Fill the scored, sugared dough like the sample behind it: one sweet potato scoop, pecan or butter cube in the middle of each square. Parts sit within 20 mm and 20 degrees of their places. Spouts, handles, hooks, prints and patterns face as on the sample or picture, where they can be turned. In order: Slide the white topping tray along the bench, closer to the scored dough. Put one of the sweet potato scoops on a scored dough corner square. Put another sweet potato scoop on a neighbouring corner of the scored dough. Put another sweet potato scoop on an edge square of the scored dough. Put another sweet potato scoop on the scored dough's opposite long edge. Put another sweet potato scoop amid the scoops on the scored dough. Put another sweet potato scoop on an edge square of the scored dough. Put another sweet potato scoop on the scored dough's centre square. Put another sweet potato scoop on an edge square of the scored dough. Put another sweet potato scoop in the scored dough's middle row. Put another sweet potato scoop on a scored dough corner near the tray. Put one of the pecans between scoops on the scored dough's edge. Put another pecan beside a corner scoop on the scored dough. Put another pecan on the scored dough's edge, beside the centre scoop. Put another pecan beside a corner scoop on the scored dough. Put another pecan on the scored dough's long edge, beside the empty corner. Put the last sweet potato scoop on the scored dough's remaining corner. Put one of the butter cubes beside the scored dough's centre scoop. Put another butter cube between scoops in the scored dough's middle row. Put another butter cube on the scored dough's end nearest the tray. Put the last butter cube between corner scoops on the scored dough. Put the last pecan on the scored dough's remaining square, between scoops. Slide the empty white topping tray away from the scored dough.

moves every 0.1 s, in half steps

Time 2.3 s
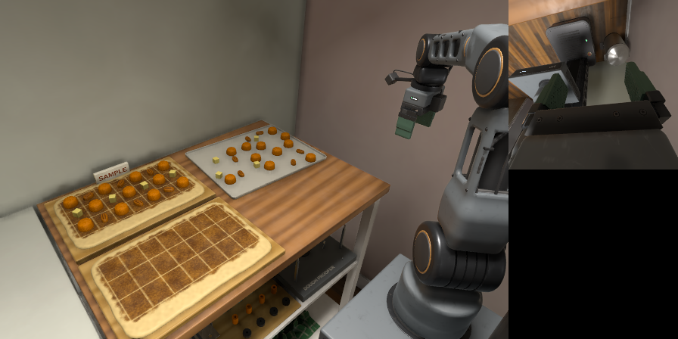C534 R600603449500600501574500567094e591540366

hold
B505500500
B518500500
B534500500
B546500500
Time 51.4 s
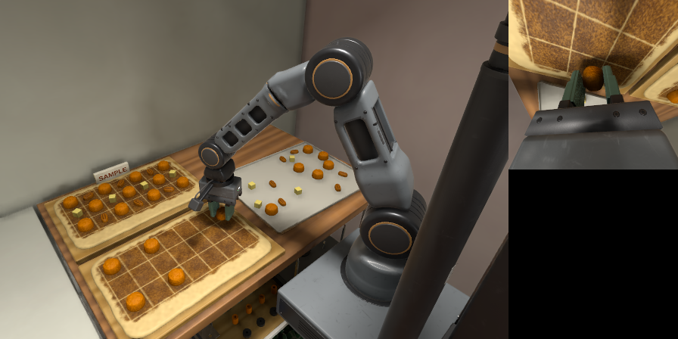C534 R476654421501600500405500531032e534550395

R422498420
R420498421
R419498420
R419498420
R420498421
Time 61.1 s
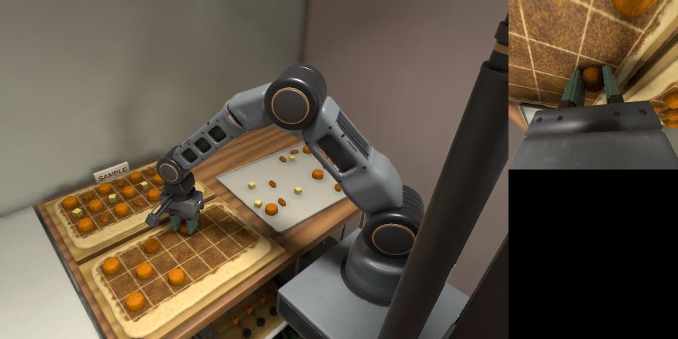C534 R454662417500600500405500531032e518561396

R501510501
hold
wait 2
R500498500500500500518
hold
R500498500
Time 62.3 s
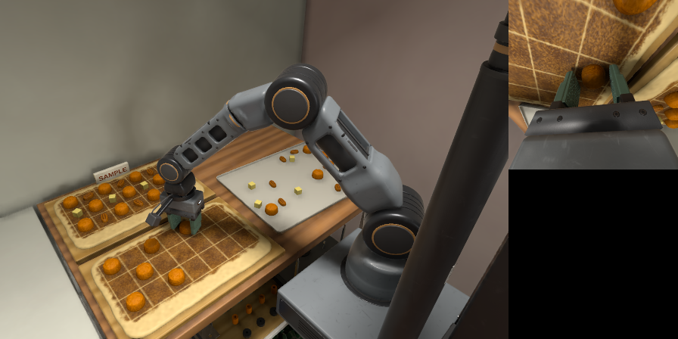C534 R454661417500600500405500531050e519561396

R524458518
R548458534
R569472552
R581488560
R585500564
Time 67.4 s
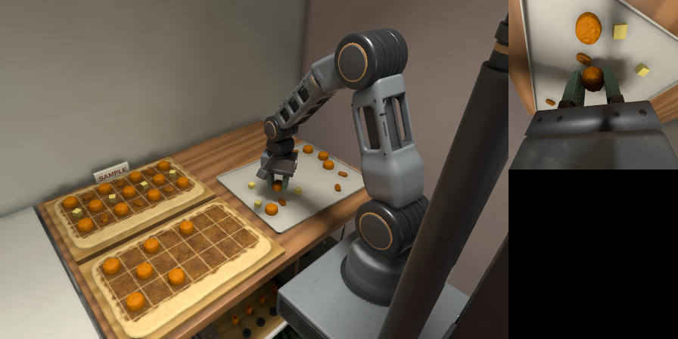C534 R514655454500600500405500531032e551547406

R419496423
R419496423500500500500
R420498424
R419498426
R418498424
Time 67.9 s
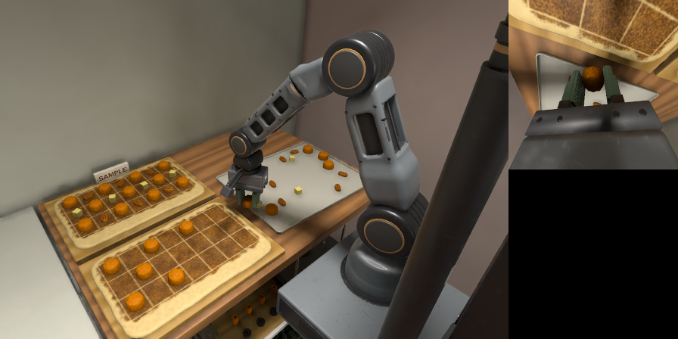C534 R493655434501600500405500531032e544547399

R418496424
R418496424
R420498424
R418498424
R418500424
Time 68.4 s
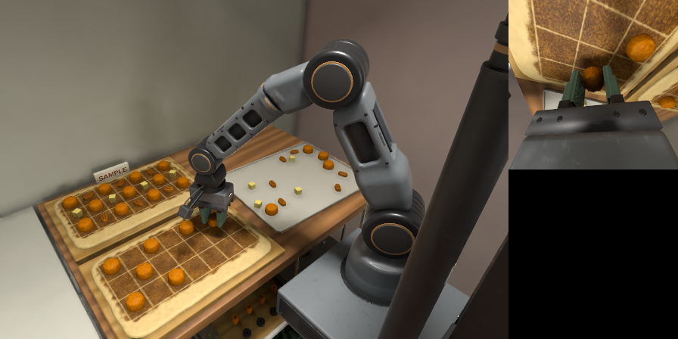C534 R472653413500600500405500531032e534549392

R419502426
R426508430
R435516438
R457528459
R475536479
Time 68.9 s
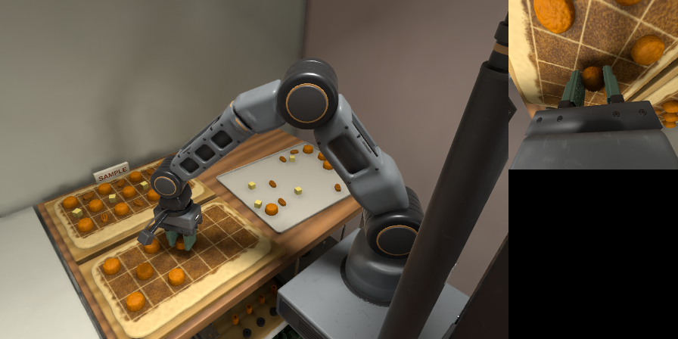C534 R456658398501600500405501531032e522556387

R490532493
R497524497
R500516500
R501510501
hold
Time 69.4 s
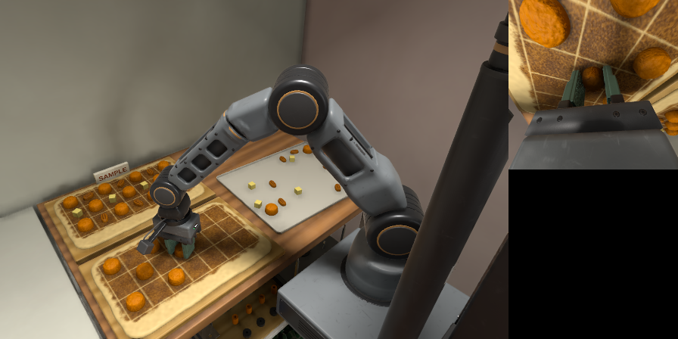C534 R455663397500600500405500531032e519559387

hold
R500498500501500501518
hold
R500498500
R500498500
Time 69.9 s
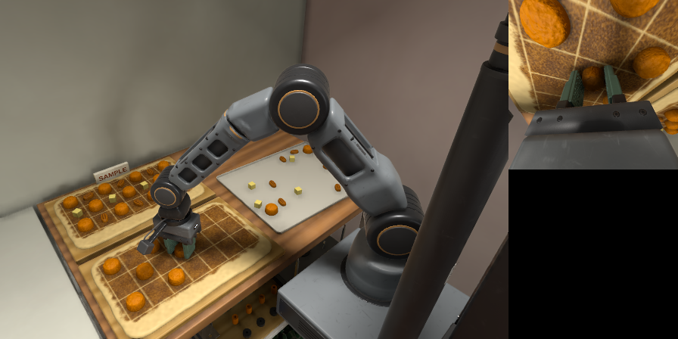C534 R455663397500600500405500531040e519559387

R500496500
R500492500
R500480503
R504464507
R525456523
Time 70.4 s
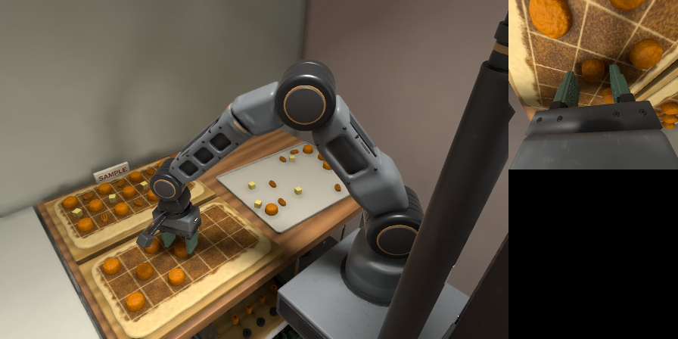C534 R456657398499600500405499531050e521557387

R548458546
R567474566
R577490576
R580500579
R581502580
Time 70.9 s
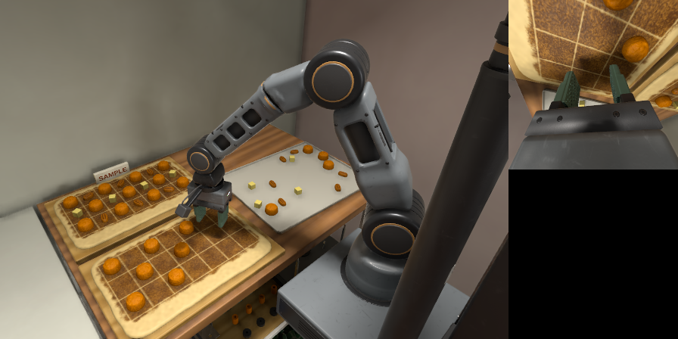C534 R475653417499600500405499531050e534549392

R581502580
R581502580
R581504580
R581504580
R581502580
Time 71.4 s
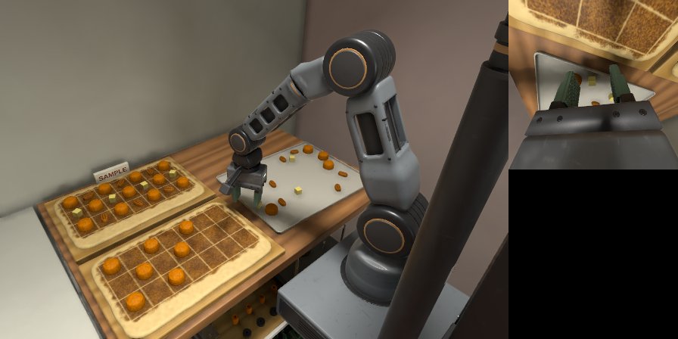C534 R494653436499600500405499531050e544546398

R581502580499500499500
R581504580
R580504582
R580504582
R580504582
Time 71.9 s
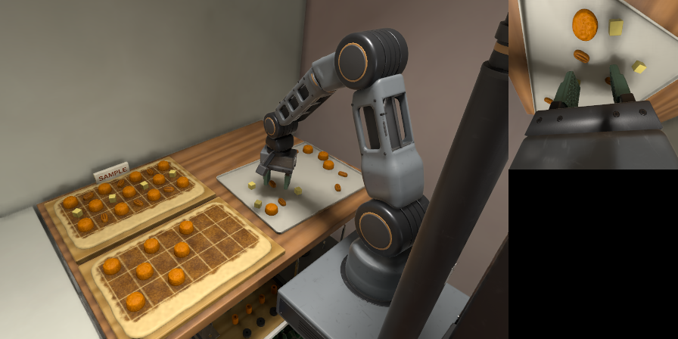C534 R518654460499600499405500531050e551547407

R581504580
R581504580
R580504582
R580504582
R581504583
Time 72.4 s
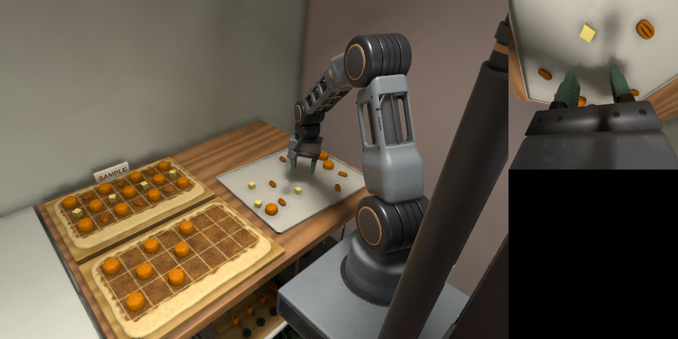C534 R540655481500600500405500531050e558551417

R581504583
R580506582
R578506580
R570512572
R559520559
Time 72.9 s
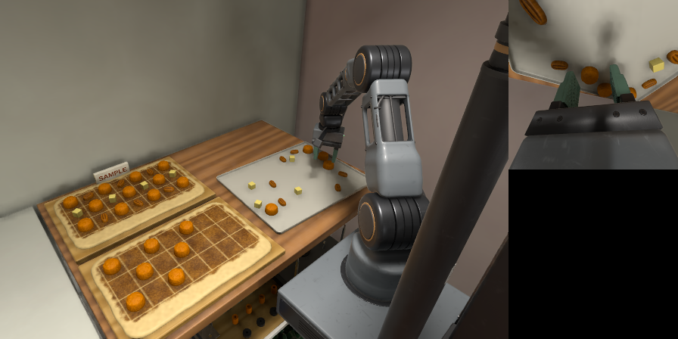C534 R560657501500600500405500531050e565559430

R539526540
R522528524
R509518511
hold
hold
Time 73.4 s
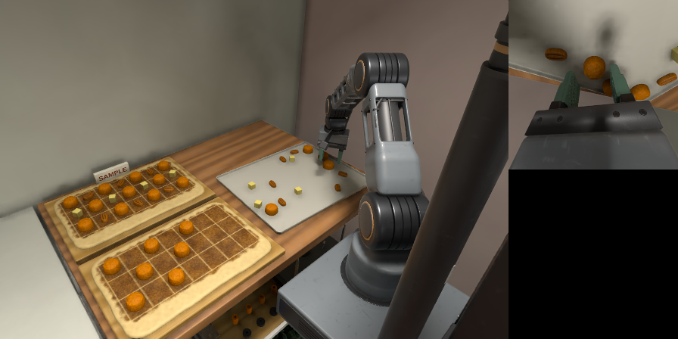C534 R565661506500600500405500531050e568564436

R499500499
R499504499500500500481
R497524500
R497544500
R497538500
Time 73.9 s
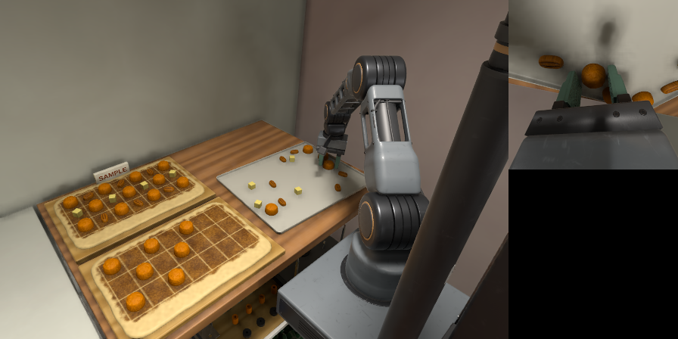C534 R564666506500600500405500531044e567566438

R500516500
R500504500
hold
hold
hold
R500490500
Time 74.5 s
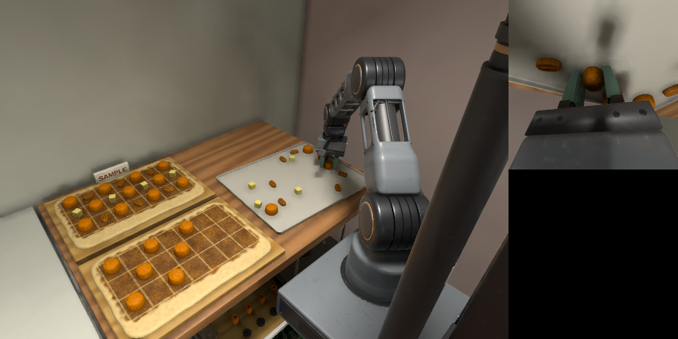C534 R564668506500600500405500531032e567567439

R497474497
R488456486
R475450468
R458458446
R443474429
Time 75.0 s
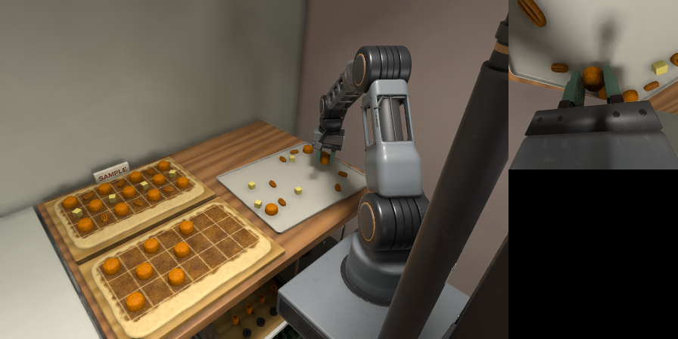C534 R557658497500600500405500531032e565559431

R436486420
R433492417
R431496415
R431498415
R434496415
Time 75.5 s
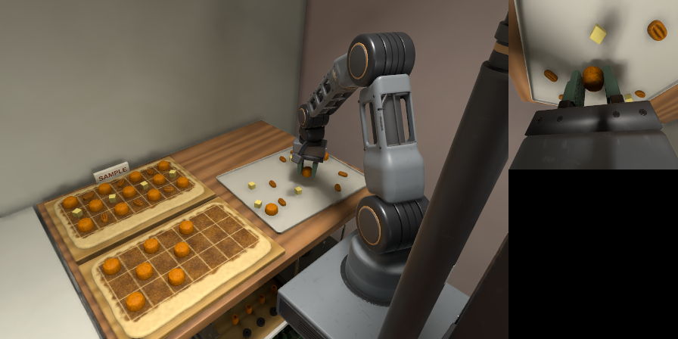C534 R539656475500600500405500531032e559550416

R434496415
R433496417
R433498417
R433498417
R431496415
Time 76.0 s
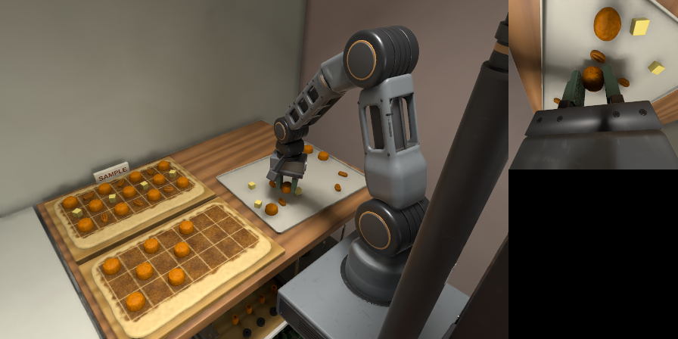C534 R521655452500600500405500531032e554545404

R431496415500500500500
R433496417
R432496418
R430498417
R431498415
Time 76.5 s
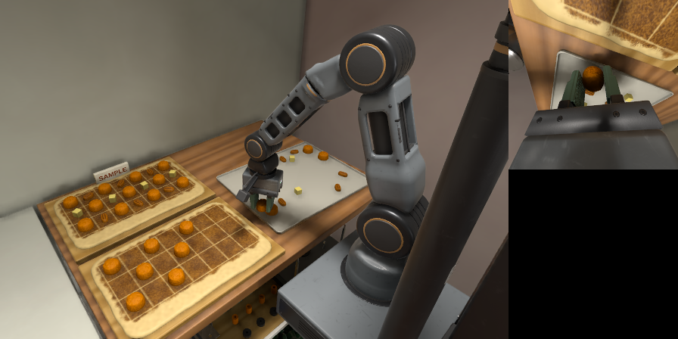C534 R503654429501600501405500531032e550544395

R431496415
R432496418
R430498417
R430498417
R432500418
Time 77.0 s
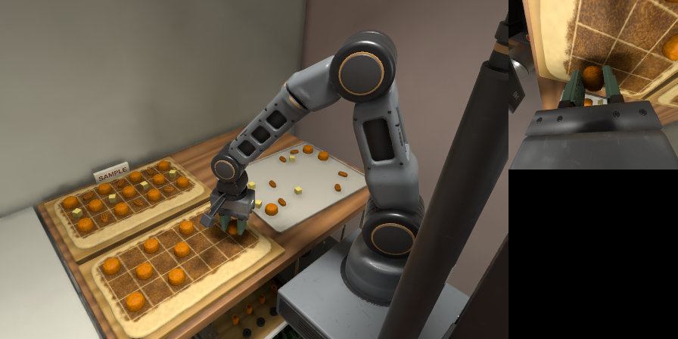C534 R485654407500600500405500531032e543545388

R437508424
R445518433
R462528456
R478534476
R491532492
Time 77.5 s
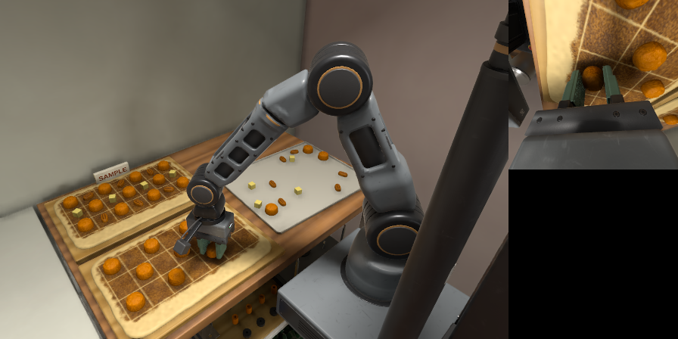C534 R475660394500600500405500531032e533549385

R496524499
R500516500
R500508500
R500504500
hold
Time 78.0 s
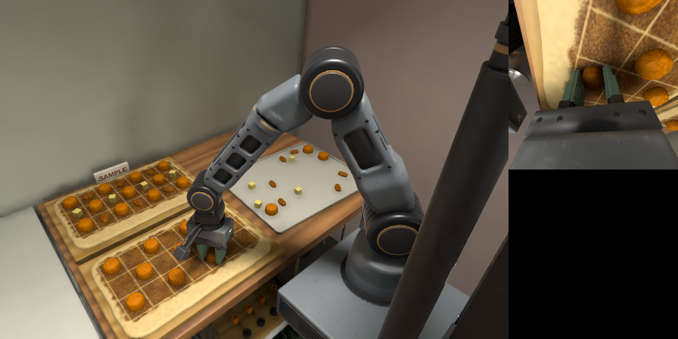C534 R475663394500600500405500531032e530550385

hold
R501498501500500500518
hold
R500498500
R500498500
R500496500
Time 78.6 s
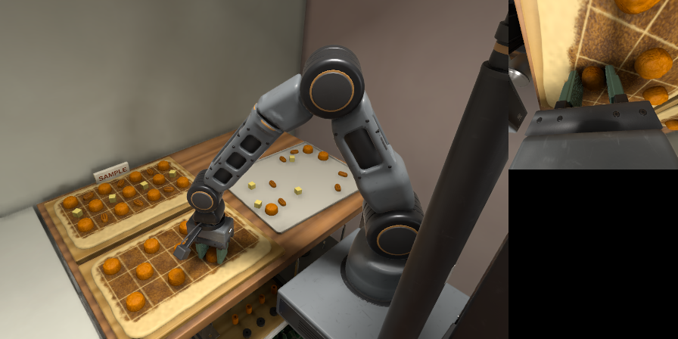C534 R475663394500600500405500531044e531550385

R500492500
R500480500
R503466506
R518458528501502501500
R537458554500506500500
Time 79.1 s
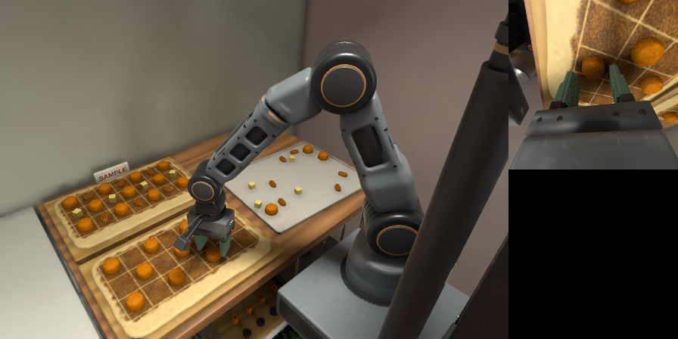C534 R476656396500600500405500532050e536547385

R553472575500510500500
R560490588500510500500
R563500593500510500500
R563502593501512499500
R563502593501512499500
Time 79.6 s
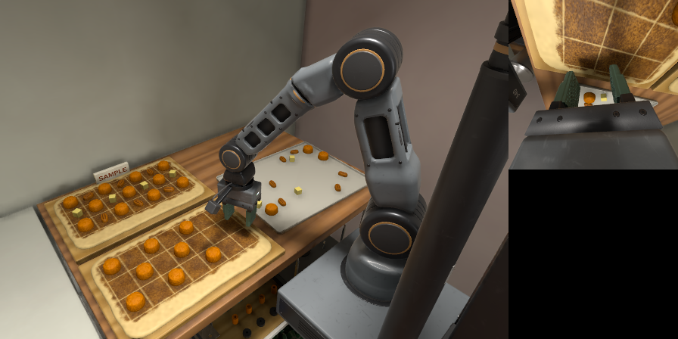C534 R492653419500600500409500541050e546544391

R563504593501510499500
R565504595500510500500
R566504593500512500500
R563504593501512499500
R563504593501512499500
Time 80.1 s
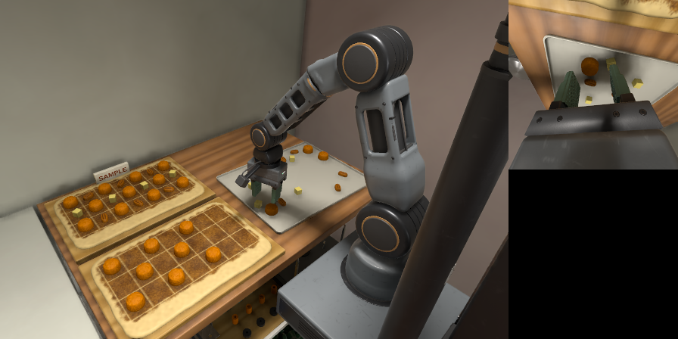C534 R509653444499600500413500550050e550545400

R565504595501510499500
R565504595501510499500
R563504596501512499500
R562504595501512499500
R565504595500510500500
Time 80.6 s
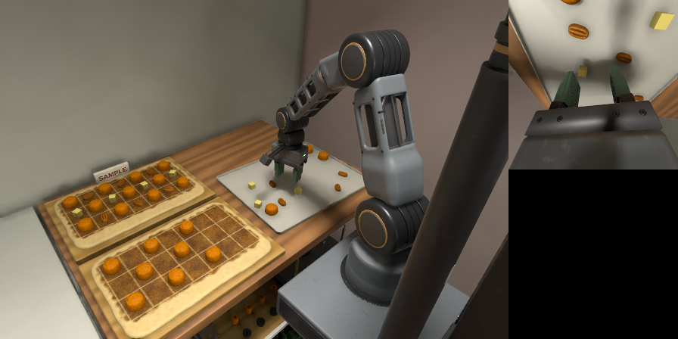C534 R526654469500600500419500559050e554549412

R565506595500510500500
R563506596501512499500
R562504595501512499500
R563504593501512499500
R565504595501510499500
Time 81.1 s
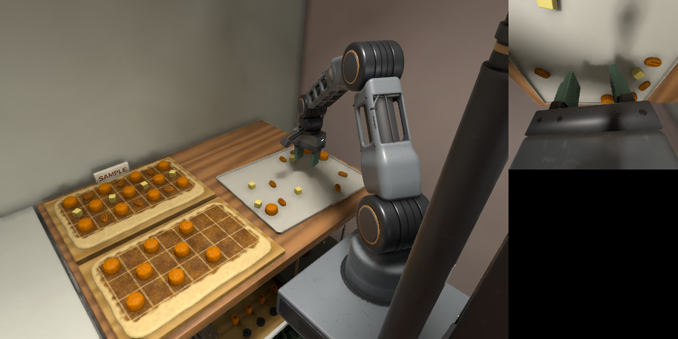C534 R543655494500600500426500567050e559557427

R565506595500510500500
R562508592501512501500
R554514582503510500500
R546520568501508499500
R529526547
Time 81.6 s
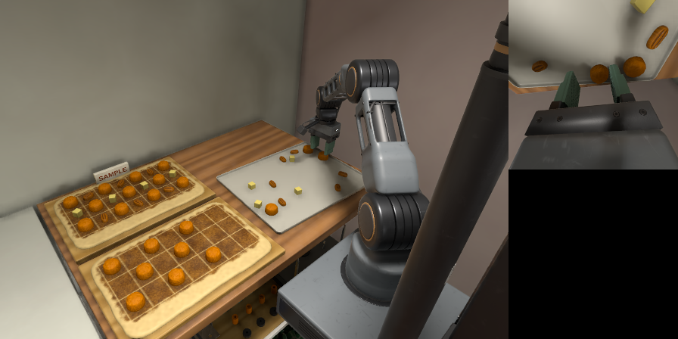C534 R559658516500600500432500573050e565570441

R516528526500504500500
R506518511
hold
hold
hold
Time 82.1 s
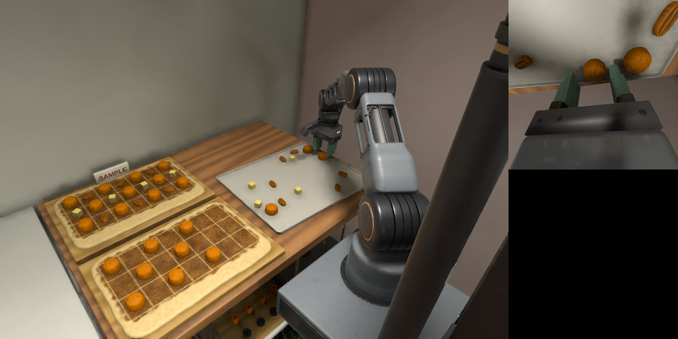C534 R561661520500600500433500575050e566575444

R501522501501506499481
R503542503501510499500
R503538503500508500500
R501518501
R500504500
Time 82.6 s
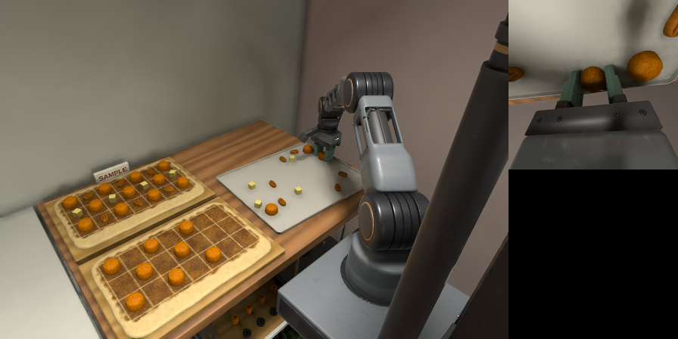C534 R562668520500600500437500578036e566578446

hold
hold
hold
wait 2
R500486500
R500470500
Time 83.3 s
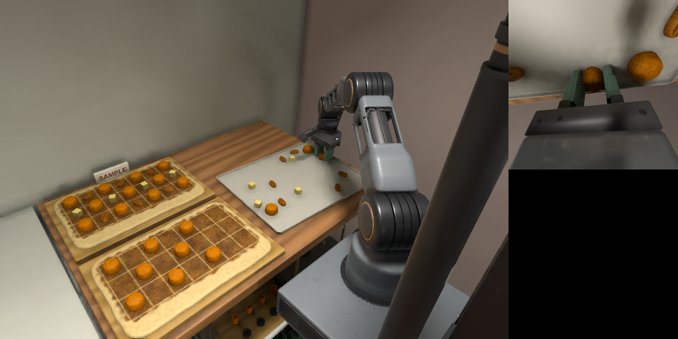C534 R562667520500600500437500578032e566578446

R497446497
R491430492
R477420475
R462422456
R448446436500498500500
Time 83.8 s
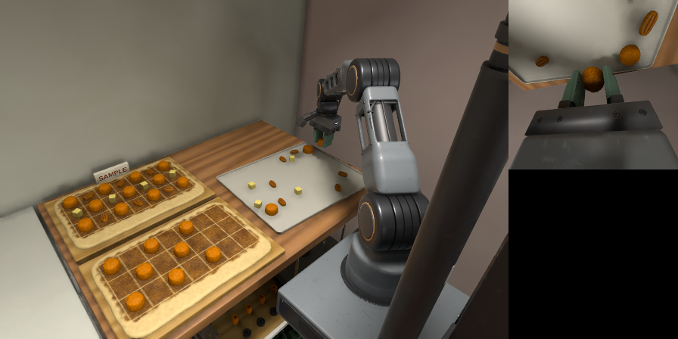C534 R557649515500600500437500578032e564566438

R437474424
R430494417
R430502414
R430506414499498501500
R429506415
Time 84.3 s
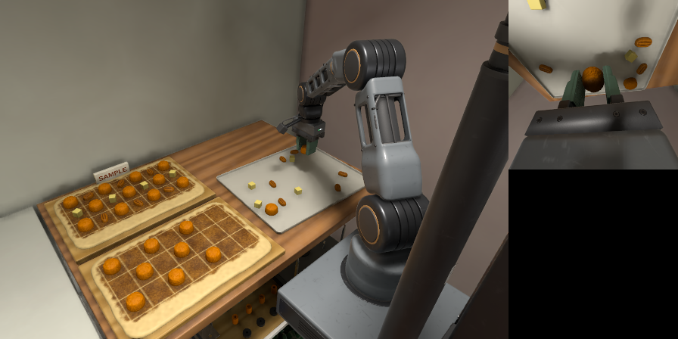C534 R539647493500600501436500577032e558554423

R429506415
R430506414500498500500
R431506415
R430506417
R429508415
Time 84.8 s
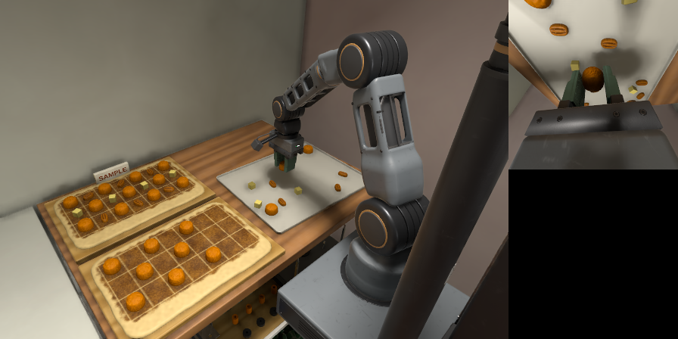C534 R520649470500600501435499576032e552548411

R430506414
R431506415500498500500
R430506417
R429506415497498500500
R429506415499498501500
